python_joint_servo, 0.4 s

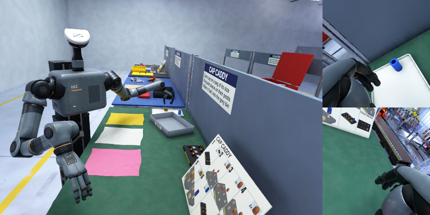R joints 13 27 -7 118 19 -89 21, 568 -274 130, 0 0 -100, 100 0 0, 96, tips 17 -13 122, 29 106 123, 6 107 125, -18 107 121. L joints -32 42 71 78 48 -70 -7, 57 848 103, -1 0 -100, -50 -86 0, 49, tips 17 -14 123, 27 -79 125, 6 -79 125, -13 -40 67. Torso joints 667. Base. Camera 1164 -517 665, -62 71 -33, 74 67 6
right.servo_j([0.230, 0.475, -0.121, 2.055, 0.340, -1.552, 0.372])
right.gripper.move(0.096)
right.move_thumb(0.017, -0.013, 0.122)
right.move_index(0.029, 0.106, 0.123)
right.move_middle(0.006, 0.107, 0.125)
right.move_ring(-0.018, 0.107, 0.121)
left.servo_j([-0.551, 0.728, 1.238, 1.369, 0.843, -1.216, -0.126])
left.gripper.move(0.049)
left.move_thumb(0.017, -0.014, 0.123)
left.move_index(0.027, -0.079, 0.125)
left.move_middle(0.006, -0.079, 0.125)
left.move_ring(-0.013, -0.040, 0.067)
torso.move(0.667)
base.move(0.000, 0.000, 0.000)

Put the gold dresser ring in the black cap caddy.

left.servo_j([-0.543, 0.769, 1.251, 1.178, 0.874, -1.120, -0.223])
left.move_index(0.027, -0.080, 0.125)
left.move_middle(0.006, -0.080, 0.125)
left.move_ring(-0.013, -0.040, 0.066)
